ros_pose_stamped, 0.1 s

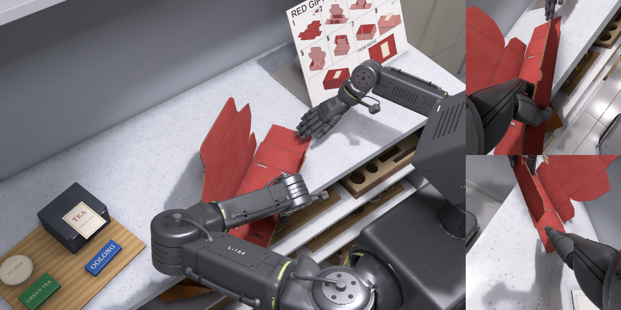R 535 -258 874, -6 -10 -99, 38 92 -12, 25, tips 46 87 62, 23 121 81, 3 129 86, -15 122 82, -34 103 71. L 394 33 874, -24 6 -97, -94 23 25, 33, tips 18 -36 102, 15 -84 104, 2 -81 105, -11 -81 102, -23 -81 89. Base. Camera -92 536 2021, 49 -36 -79, -59 -81 1
right_pose: {position: {x: 0.5345, y: -0.2583, z: 0.8738}, orientation: {x: -0.195, y: -0.979, z: 0.056, w: 0.017}}
right_gripper: {position: 0.0250}
right_thumb: {thumb_x: 0.0462, thumb_y: 0.0874, thumb_z: 0.0623}
right_index: {index_x: 0.0226, index_y: 0.1210, index_z: 0.0812}
right_middle: {middle_x: 0.0033, middle_y: 0.1290, middle_z: 0.0858}
right_ring: {ring_x: -0.0147, ring_y: 0.1217, ring_z: 0.0818}
right_little: {little_x: -0.0336, little_y: 0.1029, little_z: 0.0715}
left_pose: {position: {x: 0.3943, y: 0.0328, z: 0.8743}, orientation: {x: 0.613, y: -0.780, z: -0.098, w: 0.075}}
left_gripper: {position: 0.0332}
left_thumb: {thumb_x: 0.0177, thumb_y: -0.0365, thumb_z: 0.1018}
left_index: {index_x: 0.0151, index_y: -0.0837, index_z: 0.1045}
left_middle: {middle_x: 0.0024, middle_y: -0.0810, middle_z: 0.1046}
left_ring: {ring_x: -0.0109, ring_y: -0.0811, ring_z: 0.1020}
left_little: {little_x: -0.0229, little_y: -0.0811, little_z: 0.0893}
base: {forward: 0.0000, left: 0.0000, turn_left: 0.000}

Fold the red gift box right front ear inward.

right_pose: {position: {x: 0.5248, y: -0.2322, z: 0.8678}, orientation: {x: -0.127, y: -0.991, z: 0.035, w: 0.009}}
right_thumb: {thumb_x: 0.0461, thumb_y: 0.0876, thumb_z: 0.0626}
right_middle: {middle_x: 0.0032, middle_y: 0.1291, middle_z: 0.0853}
right_ring: {ring_x: -0.0149, ring_y: 0.1223, ring_z: 0.0814}
right_little: {little_x: -0.0338, little_y: 0.1033, little_z: 0.0712}
left_pose: {position: {x: 0.3909, y: 0.0329, z: 0.8678}, orientation: {x: 0.609, y: -0.781, z: -0.109, w: 0.085}}
left_gripper: {position: 0.0325}
left_thumb: {thumb_x: 0.0176, thumb_y: -0.0367, thumb_z: 0.1014}
left_index: {index_x: 0.0168, index_y: -0.0821, index_z: 0.1056}
left_middle: {middle_x: 0.0034, middle_y: -0.0811, middle_z: 0.1055}
left_ring: {ring_x: -0.0109, ring_y: -0.0812, ring_z: 0.1020}
left_little: {little_x: -0.0231, little_y: -0.0821, little_z: 0.0892}
